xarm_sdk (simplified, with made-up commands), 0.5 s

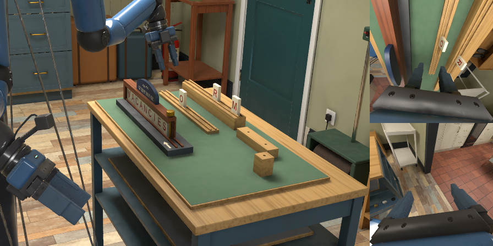R 403 -438 223, 80 12 -58, 34 -90 28, 94. L 240 563 190, 34 -9 -94, 73 65 20, 40. Base. Camera 793 -1176 720, -25 89 -38, 96 29 4
right.set_servo_cartesian([402.9, -438.2, 223.3, 154.6, -49.7, 40.6])
right.set_gripper_position(850)
left.set_servo_cartesian([239.8, 562.9, 190.3, 168.0, 16.5, 128.5])
left.set_gripper_position(359)
base.move(0.0, 0.0, 0.0)

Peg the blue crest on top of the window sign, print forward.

right.set_servo_cartesian([402.3, -438.7, 223.2, 154.6, -49.8, 40.6])
left.set_servo_cartesian([262.4, 579.7, 193.4, 167.5, 16.4, 128.3])
base.move(-0.1, 0.1, 0.0)
